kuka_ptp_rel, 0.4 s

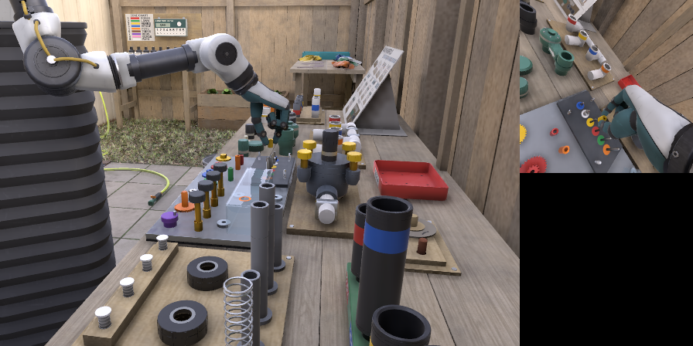R joints 7 19 92 17 -59 4, 501 -350 91, 6 0 -100, 100 -4 6, 0, tips 15 35 124, 16 58 126, 6 44 69, -10 41 61, -21 40 56. Torso joints 450. Base. Camera 127 -1180 326, 36 87 -33, 92 -38 0

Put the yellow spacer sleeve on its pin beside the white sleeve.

PTP_REL {A1 0.54, A2 -1.30, A3 -1.86, A4 -1.46, A5 1.41, A6 -0.19}
GRIP(0.0)
